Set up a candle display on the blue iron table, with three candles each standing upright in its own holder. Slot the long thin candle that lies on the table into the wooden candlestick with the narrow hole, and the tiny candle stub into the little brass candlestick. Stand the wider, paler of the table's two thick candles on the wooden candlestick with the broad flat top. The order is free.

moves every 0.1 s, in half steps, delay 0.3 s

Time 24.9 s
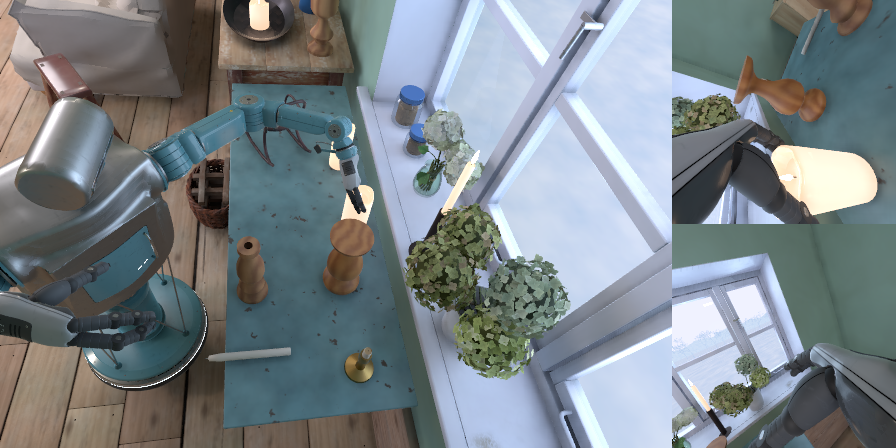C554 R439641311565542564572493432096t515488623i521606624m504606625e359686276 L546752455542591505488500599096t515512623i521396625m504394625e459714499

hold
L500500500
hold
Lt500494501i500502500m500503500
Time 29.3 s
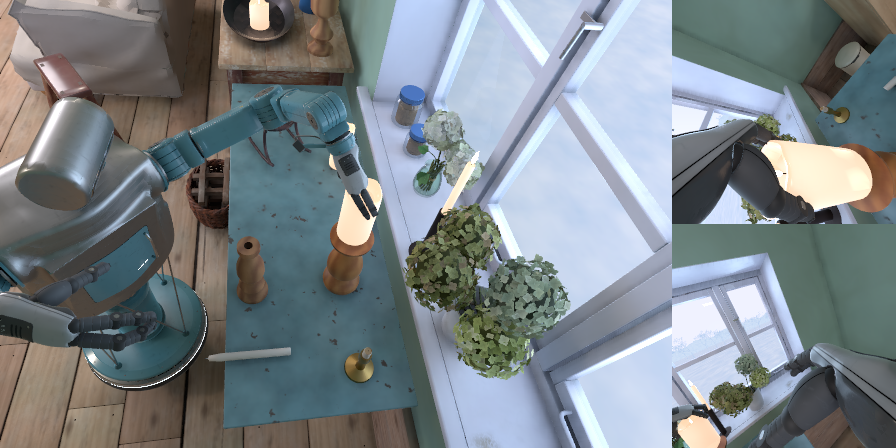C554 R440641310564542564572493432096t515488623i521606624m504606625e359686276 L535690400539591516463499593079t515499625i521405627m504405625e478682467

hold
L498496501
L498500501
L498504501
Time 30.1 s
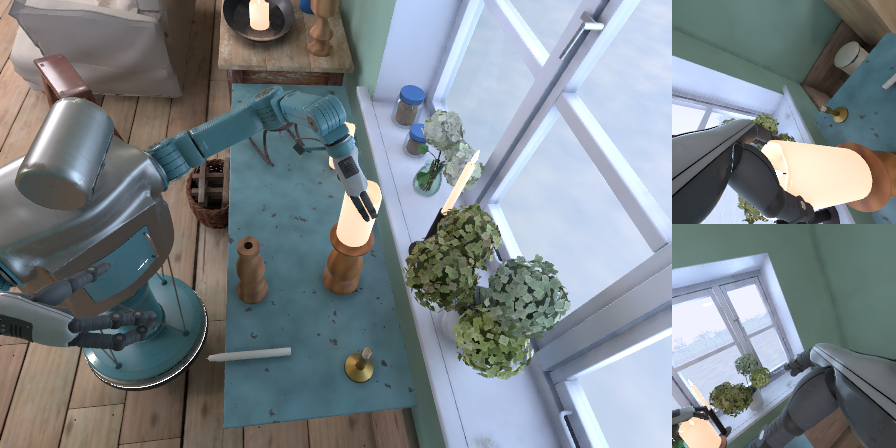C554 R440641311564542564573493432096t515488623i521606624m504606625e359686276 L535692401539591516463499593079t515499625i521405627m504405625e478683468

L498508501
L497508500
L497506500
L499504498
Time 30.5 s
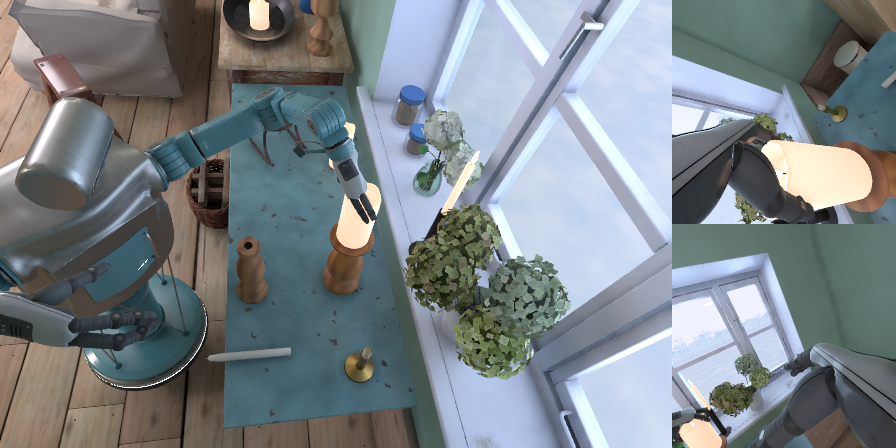C554 R440641311564542564573493432096t515488623i521606624m504606625e359686276 L536694401539591516463500593079t515499625i521405627m504405625e478684469

L499508498
L500496500t502455494
hold
hold
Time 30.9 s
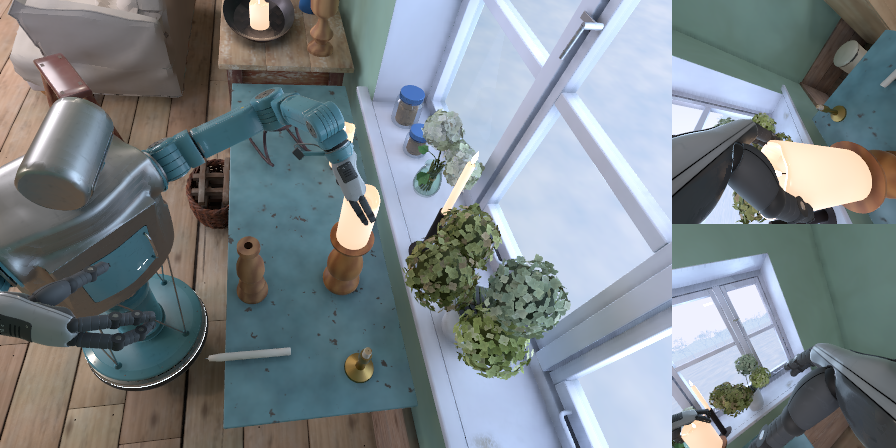C554 R439641311564542564573493432096t515488623i521606624m504606625e359686276 L535695401540590516463500593079t514499625i521405627m504405625e478685470

hold
hold
hold
Lt501457495i499522502
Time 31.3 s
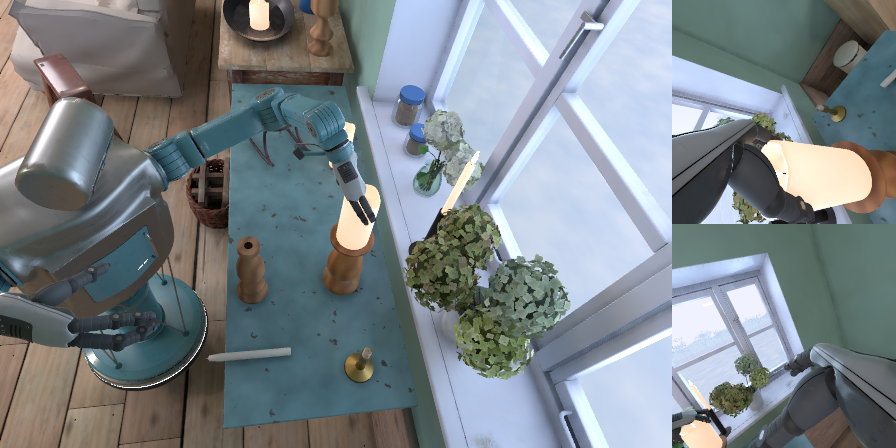C554 R439641311564542564572493432096t515488623i521606624m504606625e359686276 L535695401539591516463499593079t515499625i521405627m504405625e478685470

L500502500t500479500i499510502m500509500
Lt500501500i500501500m500500501
Li500499500m500499500
Lt501500500i500499500m500498500
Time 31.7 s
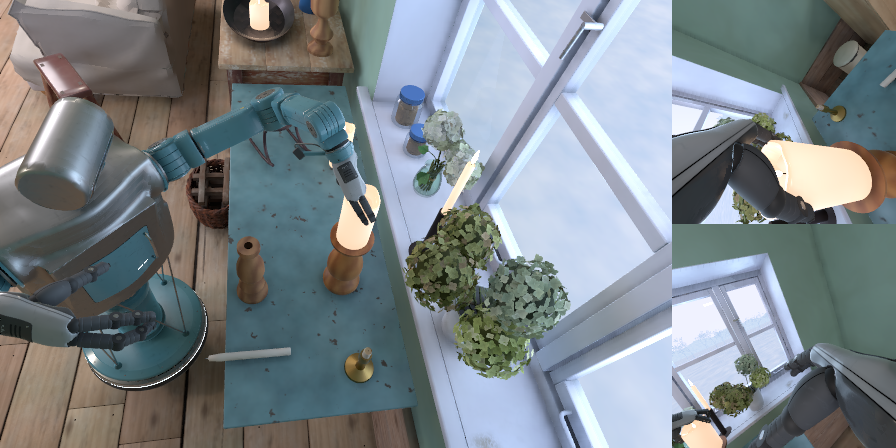C554 R439641311564542564573493432096t515488623i521606624m504606625e359686276 L536695401539591516463500593080t515500625i521404627m504405625e478685470

L500500503t500500501i500498499m500497499
L500496503t500501501i500498500m500496500
L497484500t500509498i500495498m500491500
L493470498t500509497i500492497m500492500
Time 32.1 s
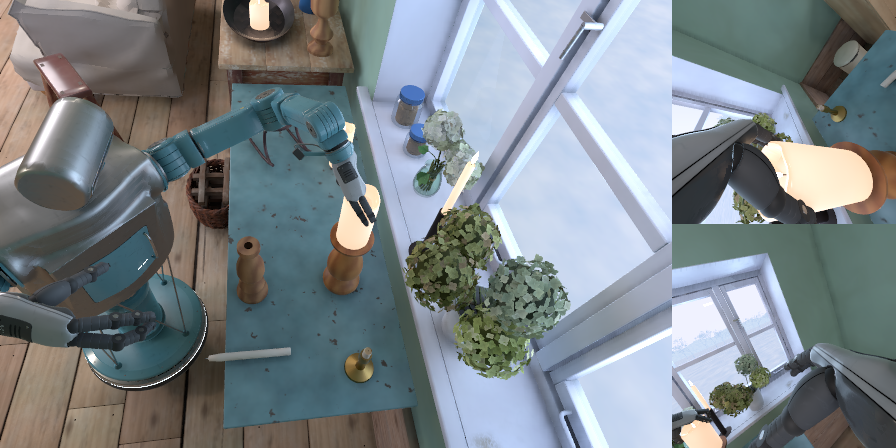C554 R439641310564542564573493432096t515488623i521606624m504606625e359686276 L535695401539591516463500593085t515503624i521402627m504403625e478685470

L489454496t500507498
L488442495t500502500
L488430495i500499500
L488422495
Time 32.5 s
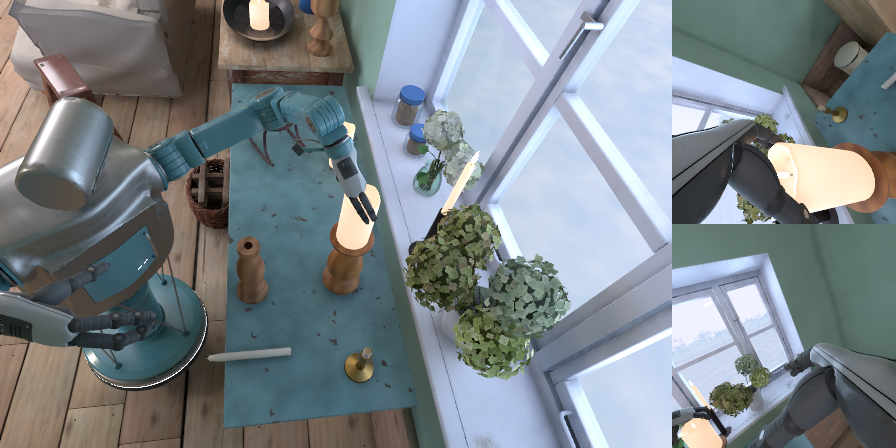C554 R439641311565542564572493432096t515488623i521606624m504606625e359686276 L534689401539591516463500593096t515512623i521395624m504394625e478683468

L489426496e487456469
L492434496
L496446498
L496458498
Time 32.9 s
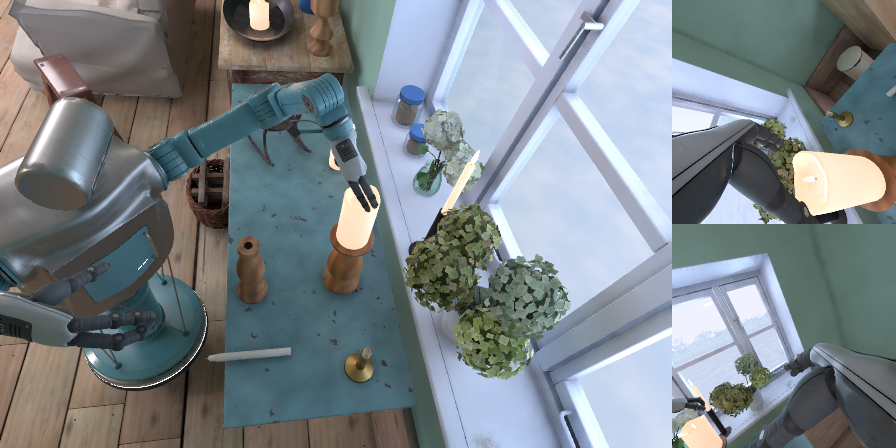C554 R439641311565542564572493431096t515488623i521606624m504606625e359686276 L532676400539591516463500593096t515512623i522394624m504394625e478677463

L497476500
hold
hold
hold
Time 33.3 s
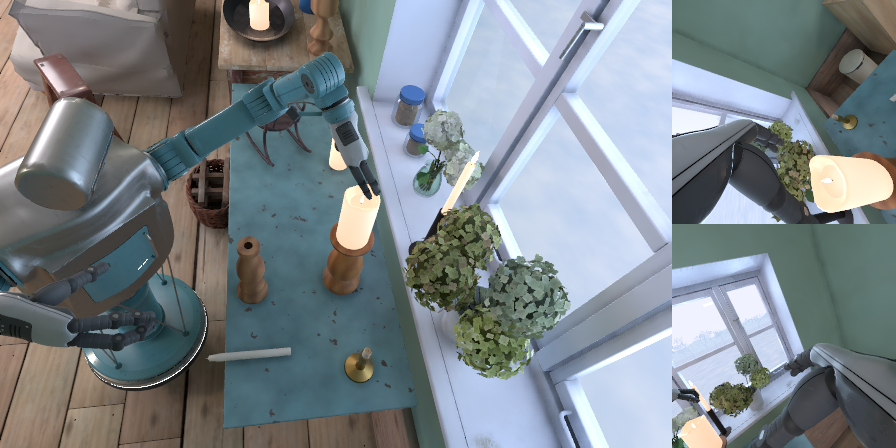C554 R439641310565542564572493431096t515488623i521606624m504606625e359686276 L531666399539591516463500593096t515512623i521394624m504394625e475670457

R504518505508508504500t500505501i500495501m500494500
R510536510516516507500t500511501i500489501m500489500
R516554513526526512500t500511501i500488501m500488500
R518562516533534515500t500513500i500489500m500488500
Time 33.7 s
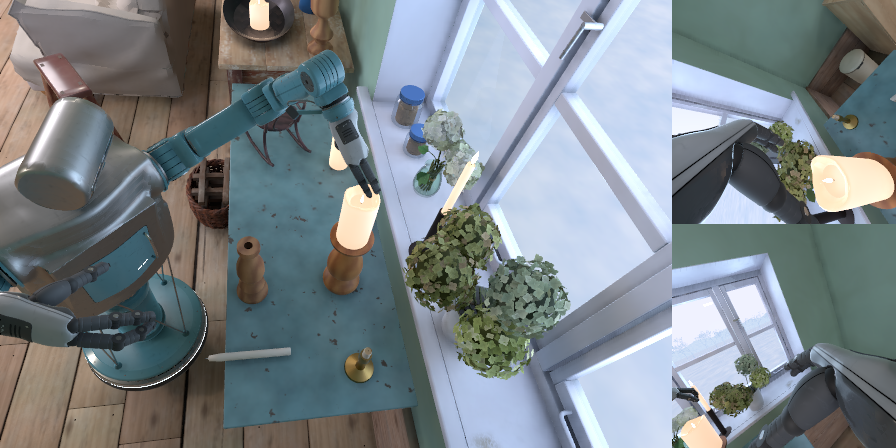C554 R439642311565542564572493431096t515488623i521605624m504606625e359686276 L531665399539591516463500593096t515512623i521394624m504394625e475669456

R520570518537538516500t500512500i500489500m500488500
R521572519539540520500t500512500i500489500m500488500
R522574521541542518500t500504500i500499500m500499500
R522574521541542518500t501517498i500491499m500495499
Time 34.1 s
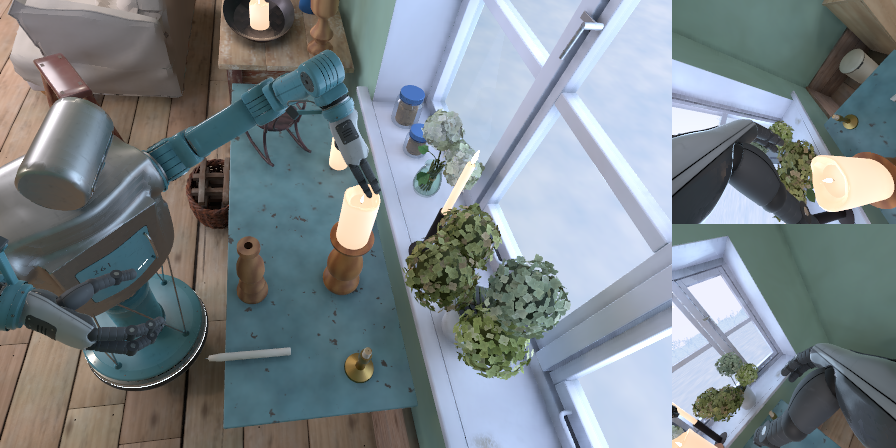C554 R443655314575535556553518417068t515505624i521588626m504589625e359689275 L531665400539591516463500593096t515512623i521394624m504394625e475669456

R522574521541542518500t500503500i500496500m500496500
R522572521541540521500t500501500
R522572521539540520500e541492521
R522572521541542518500m500499500e530488517
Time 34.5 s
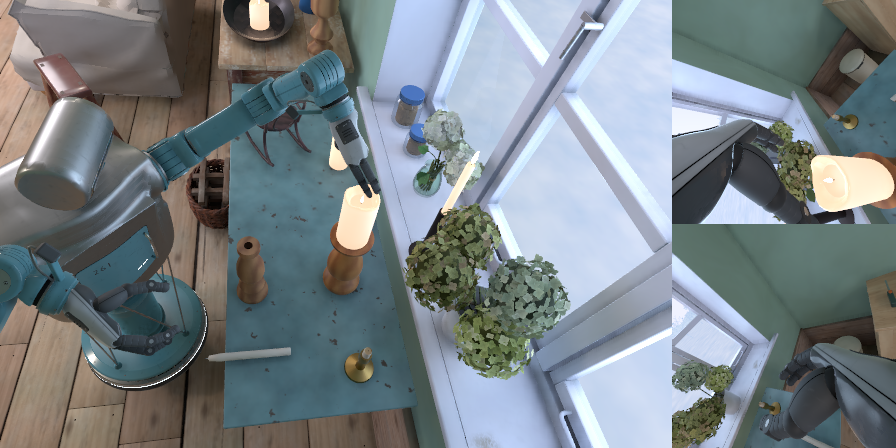C554 R448668317584531544527545415049t516517624i521580625m504583625e364689276 L531665400539591516463500593096t515512623i521394624m504394625e475669456

R522572521541542518500e525476521
R522572521542542520500e535488523
R522570521542542520500e533492522
R523572522541540518500e535496523
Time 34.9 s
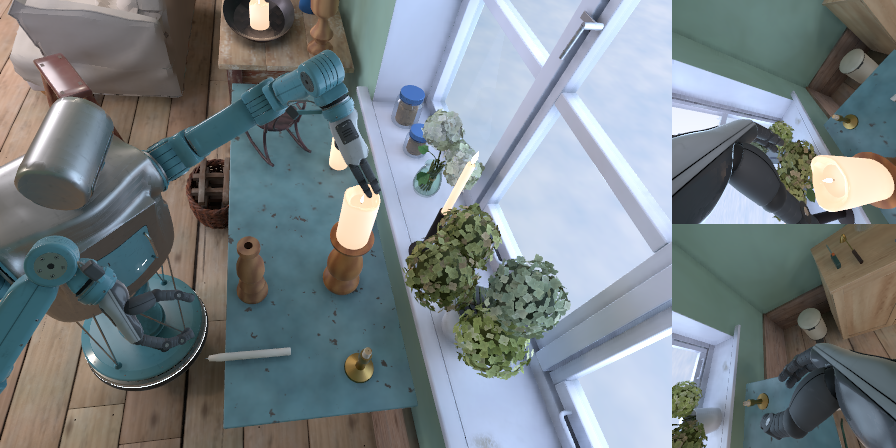C554 R453684321591533527496570428050t515515624i521580626m504580625e371688280 L531665400539591516463500593096t515512623i521394624m504394625e475669456

R524570519539540520500
R524572519539542520500
R525572518541542518500
R526572520541540518500
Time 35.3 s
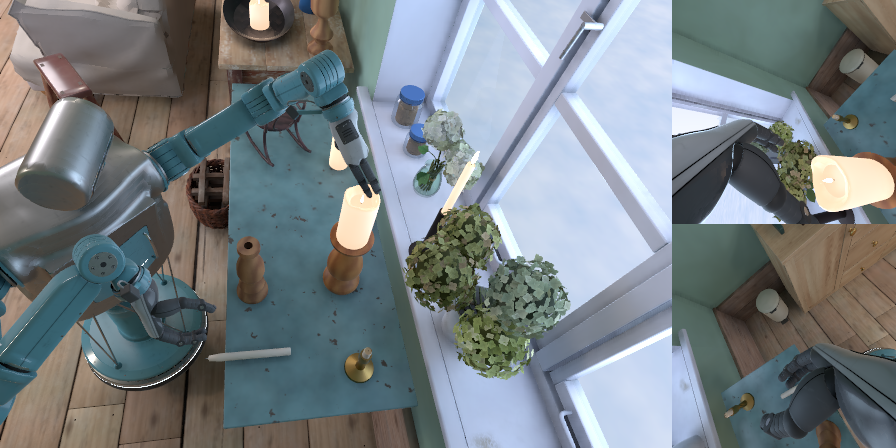C554 R458701325591541508465585461050t515514624i521579626m504580625e380687286 L531665400539591516463500593096t515512623i521394624m504394625e475669456

R525570521541540518500
R525570521541542518500
R525570518541542518500
R525570515541540518500
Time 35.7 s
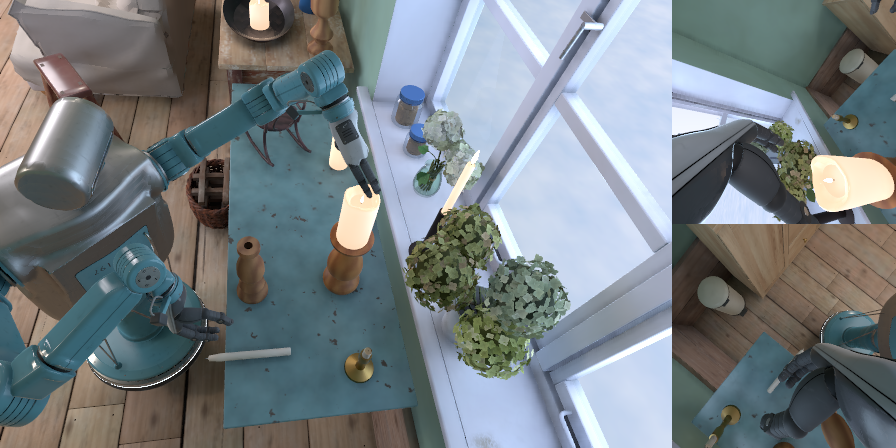C554 R463714328586551497448586495050t515514624i521579626m504580625e387692289 L531665399539591516463500593096t515512623i521394624m504394625e475669456

R527570517540540517500
R525570518540540517500
R527570517541540518500
R527570517541540518500
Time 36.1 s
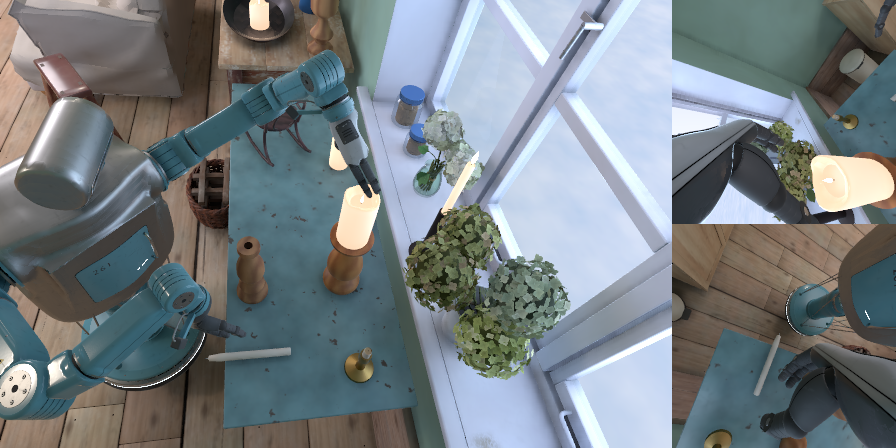C554 R468732332574566489443571541050t515514624i521579626m504580625e394704294 L531665399539591516463500593096t515512623i521394624m504394625e475669456

R525570515541542518500
R525570515540542517500
R526570512540540517500
R526570512540540517500
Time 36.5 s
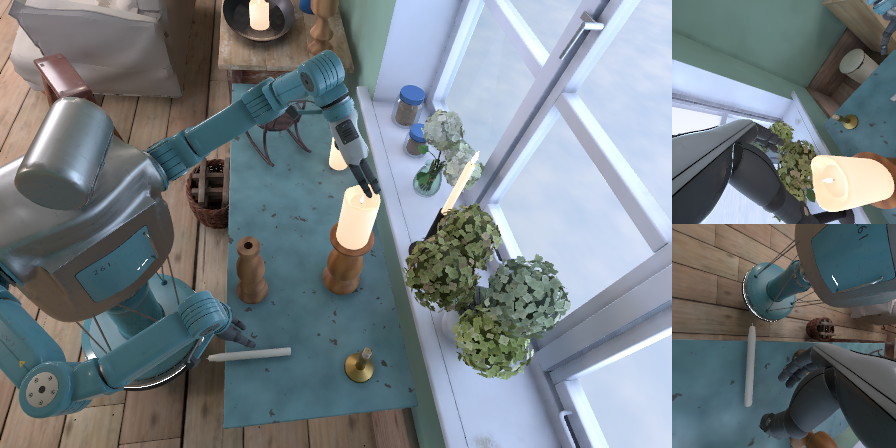C554 R473745335563577490450550571050t515514624i521580626m504580625e397712296 L531665399539591516463500593096t515512623i521394624m504394625e475669456

R523568509540538517500
R521564506535536515500
R515556503527528511500
R511544501519520508500
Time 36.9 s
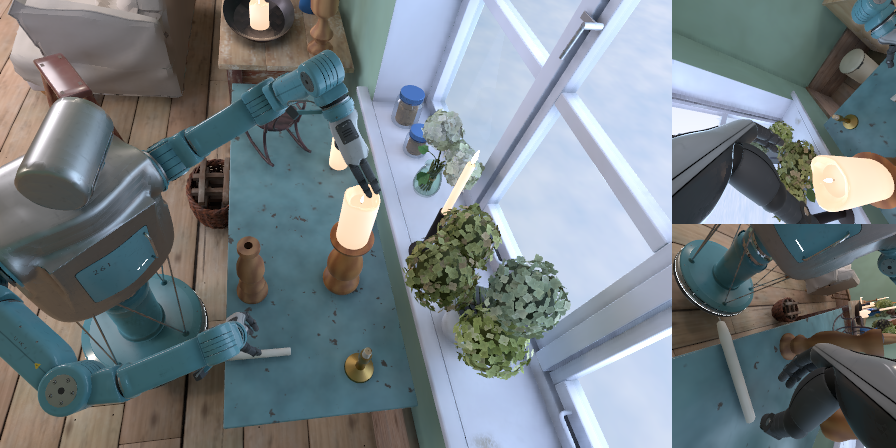C554 R478762338548588498473516595050t515514624i521579626m504580625e398726301 L531665400539591516463500593096t515512623i521394624m504394625e475669456

R506524501511510504500
R503508500504504502500
hold
hold
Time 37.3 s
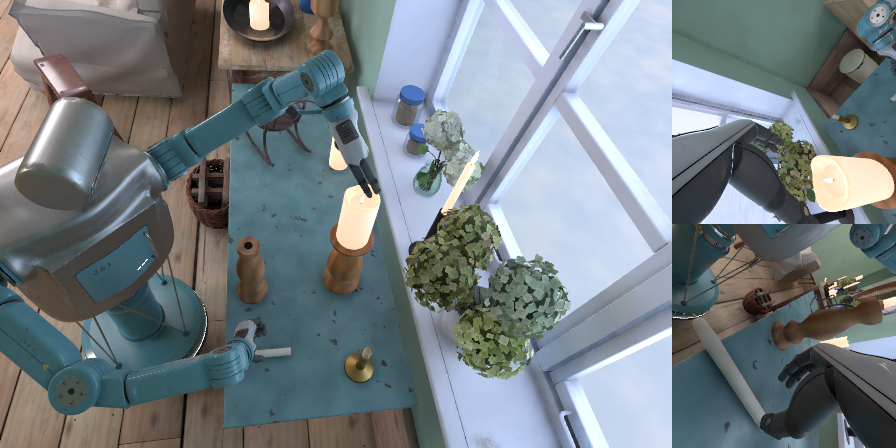C554 R480771339542591505488500599050t515514624i521579626m504580625e397732303 L531665399539591516463500593096t515512623i521394624m504394625e475669456

R503518500t500503500i500497500m500497500
R508540501t500505500i500495500m500495500
R513554503i500495500m500495500
R513556503499500498500t500504500i500494500m500495500
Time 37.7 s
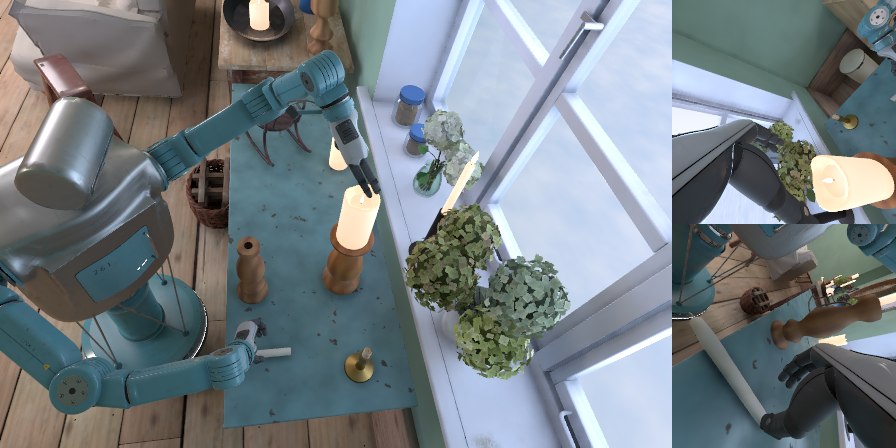C554 R481772339542591505488500599050t515514624i521579626m504579625e397732303 L531665399539591516463500593096t515512623i521394624m504394625e475669456

R510550502t500504500i500494500m500495500
R508538501i500494500m500495500e509500514
R506520501t500504500i500494500m500495500
Rt500504500i500494500m500495500
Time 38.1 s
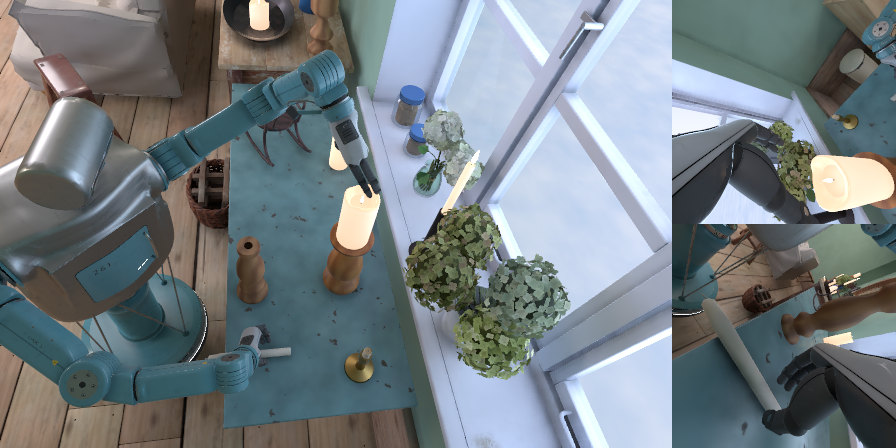C554 R483783340542591505488500599038t516520624i521573626m504573625e399735307 L531665399539591516463500593096t515512623i521394624m504394625e475669456

Rt499504500i500494500m500495500
Rt499504500i500494500m500495500
Rt500504500i500493500m500495500
Rt500505500i500493500m500495500
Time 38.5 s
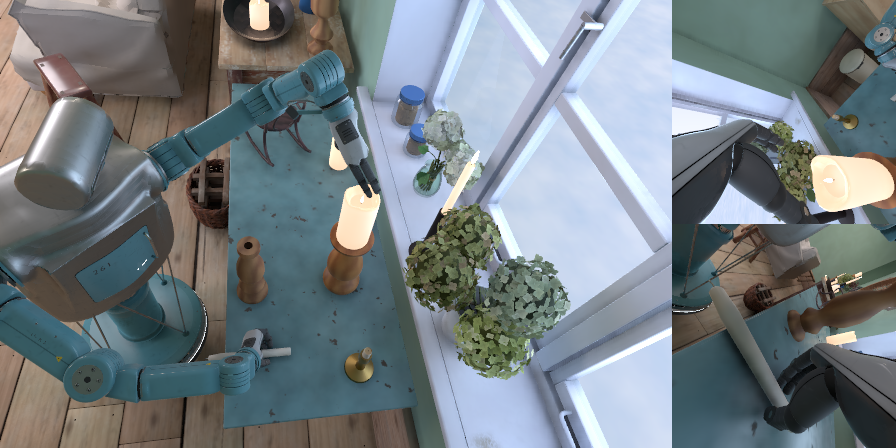C554 R484786340542590505488500599027t516524624i521565626m504567625e400735309 L531665400539591516463500593096t515512623i521394624m504394625e475669456

Rt500502500i500498499m500495500
Rt500500499m500495500
Rm500495500
Rt500506499i500496499m500499499
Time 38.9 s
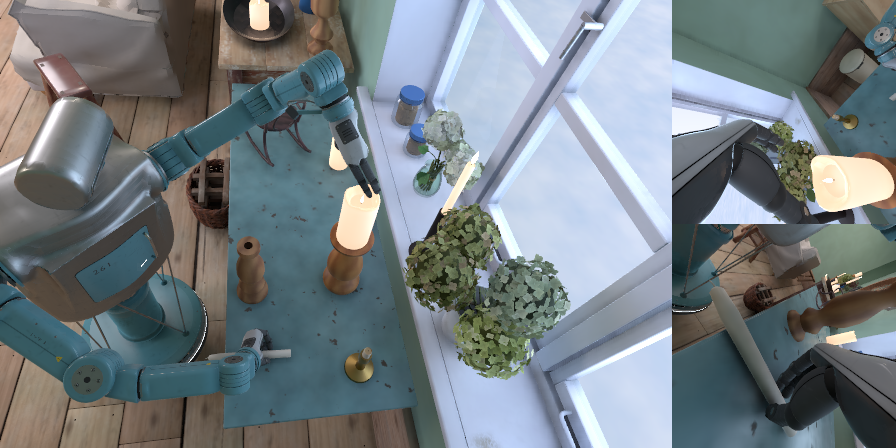C554 R484786340542590505488500599018t515527625i521560627m504560625e400735309 L531665400539591516463500593096t515512623i521394624m504394625e475669456

Rt501516496i500491497m500498498
Rt502524493i499486495m500495497
Rt503525492i499484494m500493497
R500492500
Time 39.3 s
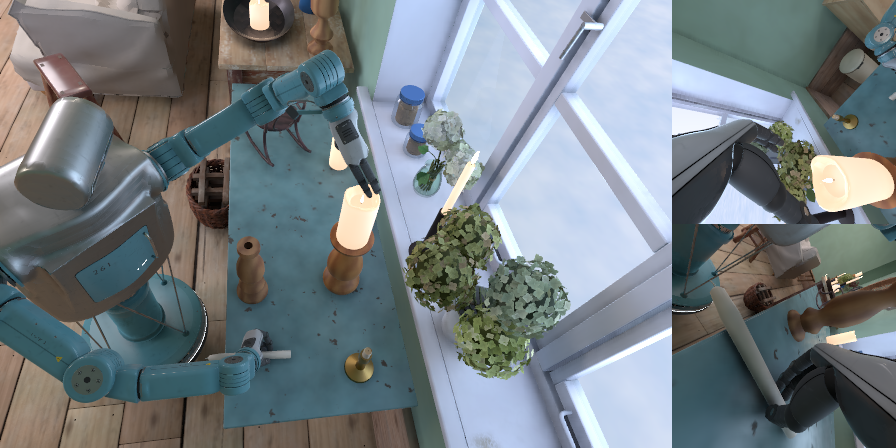C554 R484786340542590505488500599016t515527624i521559625m504558625e400735309 L531665400539591516463500593096t515512623i521394624m504394625e475669456

R500474500e501480489
R500454500499498498500e501468479
R498438501496494495500e499466477 L500500500
R498436501493486488500
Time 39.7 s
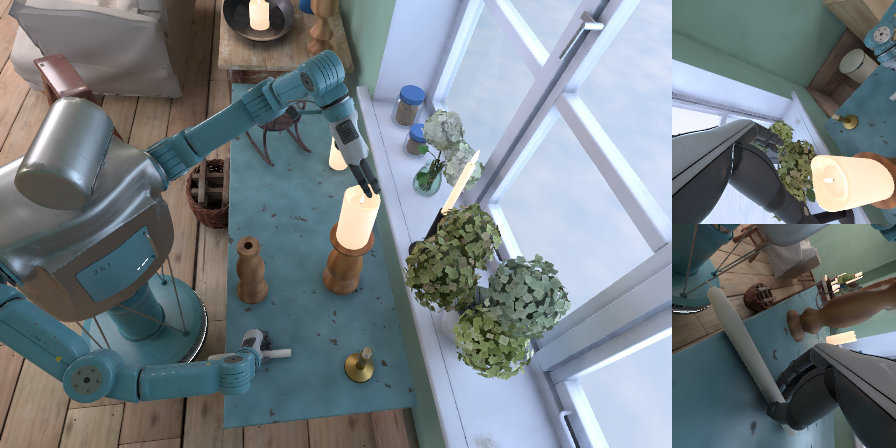C554 R484784340542590505488500599014t515529624i522559626m504557625e400734308 L531665399539591516463500593096t515512623i521394624m504394625e475669456

R497440503486476480500
R495448504483470473500
R494450505480466470500
R495448504479464468500
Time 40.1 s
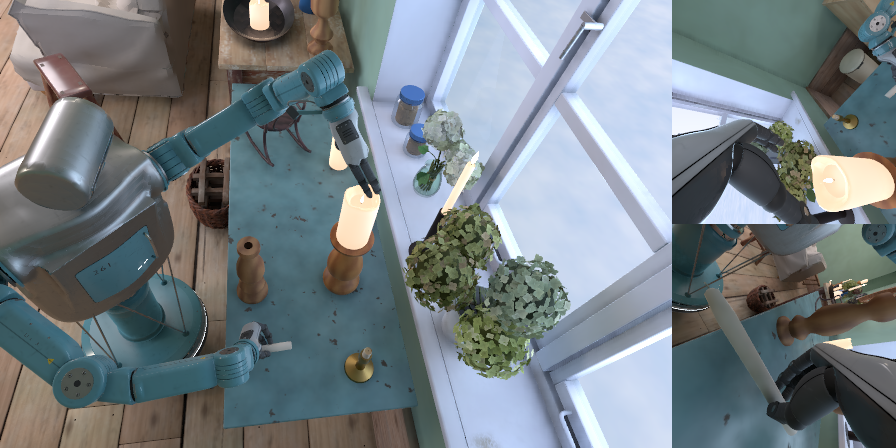C554 R484773340548588504481505598014t515529624i522559626m504557625e400729304 L531665399539591516463500593096t515512623i521394624m504394625e475669456

R497448505478462467500
R497450505478462467500
R495450507479462468500
R495450504479464468500
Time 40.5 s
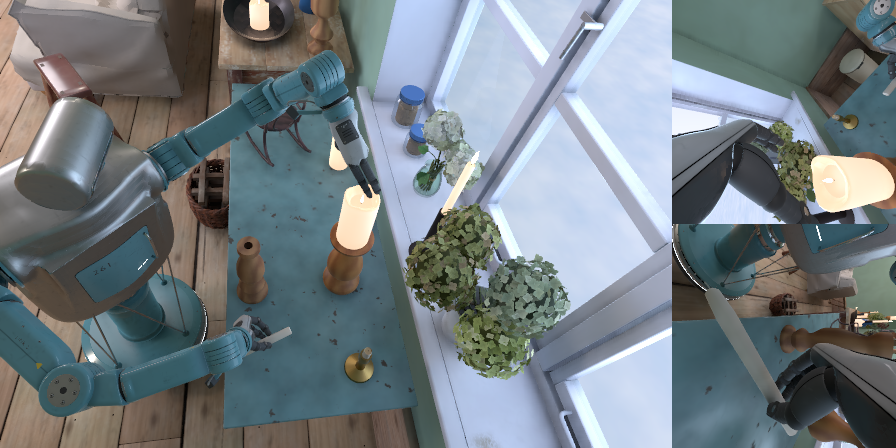C554 R483762341565576506461526589014t515529624i522559626m504557625e397724300 L531665399539591516463500593096t515512623i521394624m504394625e475669456

R497448505478464467500
R497450505478462467500
R497450505478462467500
R497452505479462468500i498483493m501493497
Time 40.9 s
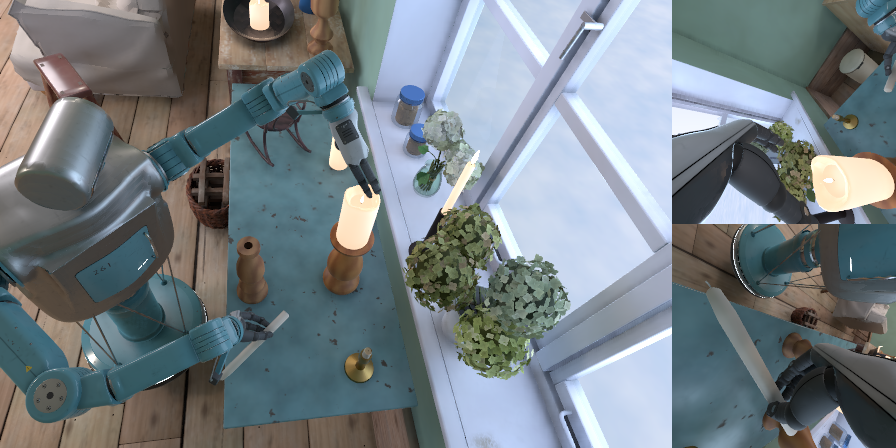C554 R483749343580557516448553567014t515529624i522559626m504557625e395719295 L531665399539591516463500593096t515512623i521394624m504394625e475669456

R498450504479464468500
R498448504478464467500
R498450504478464467500
R499450506478462467500
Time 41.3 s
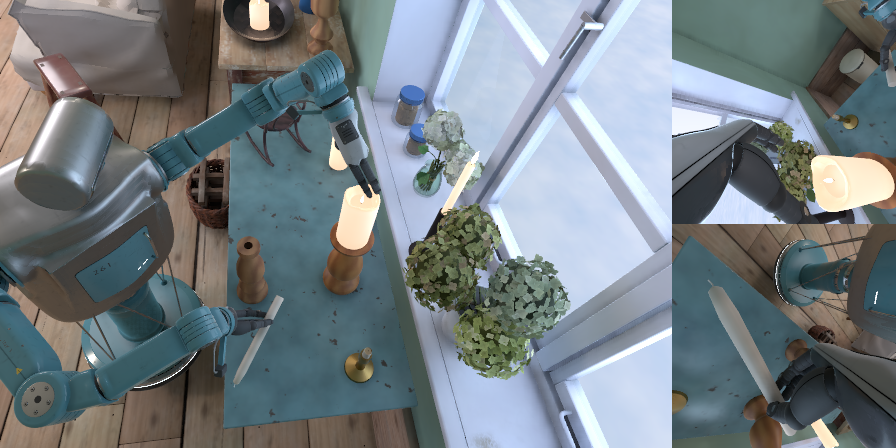C554 R483739344585543529448572546014t515529624i522559626m504557625e394717293 L531665399539591516463500593096t515512623i521394624m504394625e475669456

R501448504478462467500
R501448504478464467500
R499448506479464465500
R499450508479464465500
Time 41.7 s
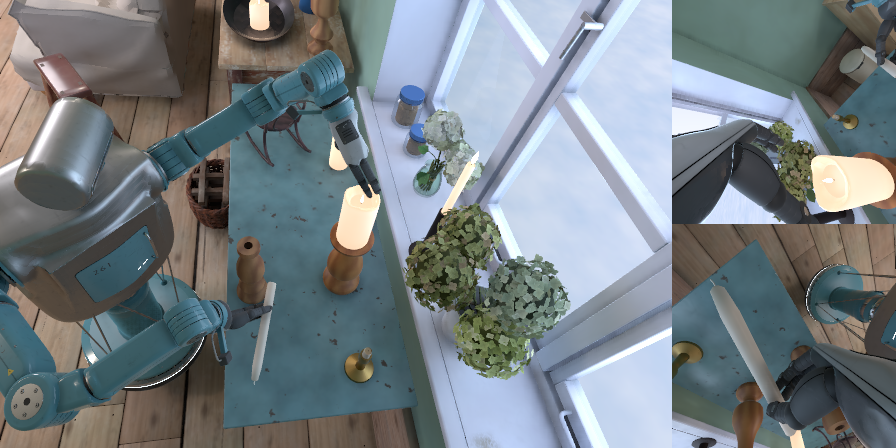C554 R482727346583527549461590517014t515529624i522559626m505557625e392712291 L531665399539591516463500593096t515512623i521394624m504394625e475669456

R500450510478462467500
R500450513478462467500
R501450517478464467500
R498454523478464467500
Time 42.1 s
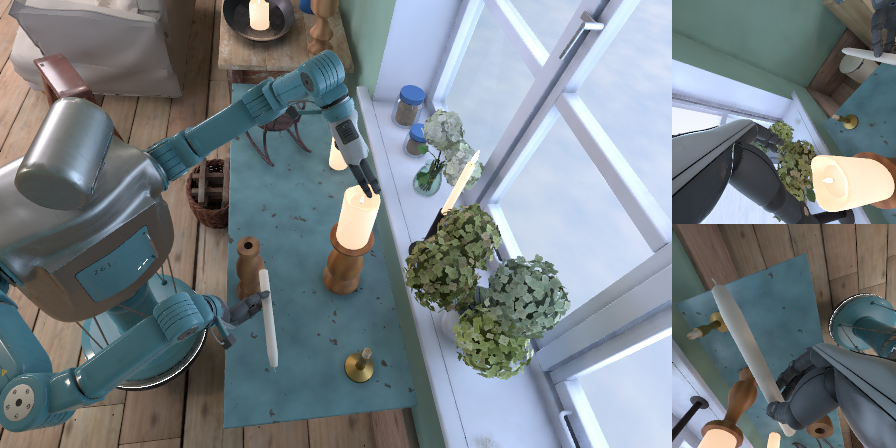C554 R482717348575517564480598497013t515529624i522559626m505557625e391710291 L531665399539591516463500593096t515512623i521394624m504394625e475669456

R497458528478464467500
R498464535478462467500
R497470541479462465500
R495480548481464467500
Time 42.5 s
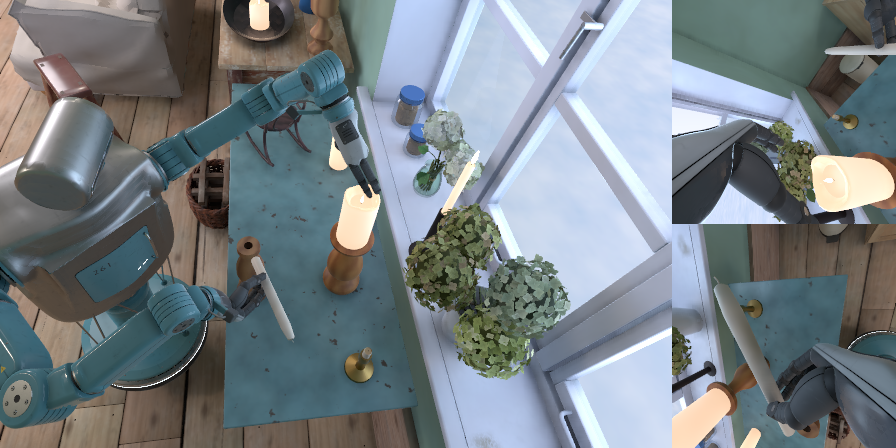C554 R481707352559513580507598479013t515529624i522559626m505557625e392707292 L531665399539591516463500593096t515512623i521394624m504394625e475669456

R494492549479464468500
R493496552478462467500
R495498553478462467500
R495498553478464467500
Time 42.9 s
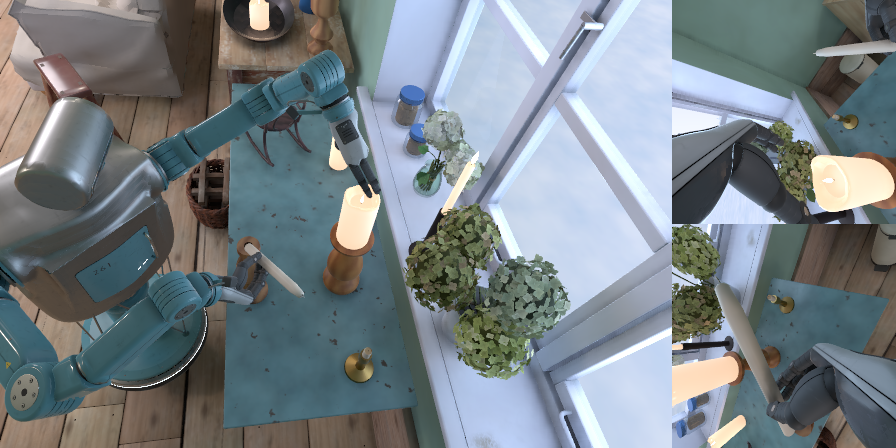C554 R480702362539515591537588470013t515529624i522559626m505557625e395706294 L531665399539591516463500593096t515512623i521394624m504394625e475669456

R493498552479464465500
R493498552479464465500
R493498552479464468500
R495508548482468471500
